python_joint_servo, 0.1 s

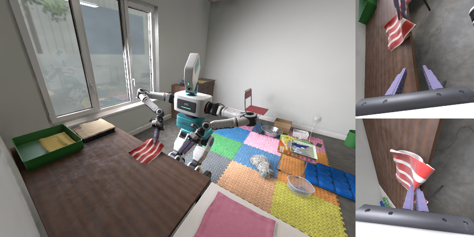R joints 106 37 -117 127 -141 51 15, 497 -39 810, 62 37 -69, -74 0 -67, 7. L joints 115 73 -123 132 -111 43 -29, 462 203 812, 52 -37 -77, -83 0 -56, 55. Torso joints 211. Base. Camera 1193 696 1478, -73 -55 -41, -61 79 3
right.servo_j([1.843, 0.646, -2.039, 2.213, -2.455, 0.892, 0.265])
right.gripper.move(0.007)
left.servo_j([2.014, 1.281, -2.155, 2.308, -1.939, 0.743, -0.509])
left.gripper.move(0.055)
torso.move(0.211)
base.move(0.000, 0.000, 0.000)

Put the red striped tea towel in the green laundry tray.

right.servo_j([1.890, 0.646, -2.031, 2.190, -2.334, 0.858, 0.209])
right.gripper.move(0.005)
